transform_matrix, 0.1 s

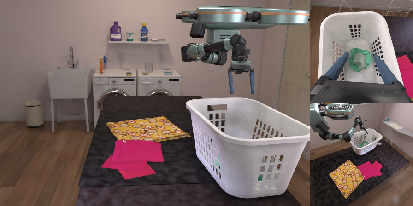R 102 568 1329, 4 56 -83, 100 -8 0, 80. Camera 592 1817 1629, -8 -96 -27, -100 8 2
matrix: 0.062 0.997 0.042 0.102 0.826 -0.075 0.559 0.568 0.561 0.000 -0.828 1.329; gripper: 0.080

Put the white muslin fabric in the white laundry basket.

matrix: 0.063 0.997 0.043 0.103 0.825 -0.076 0.560 0.568 0.562 0.000 -0.827 1.337
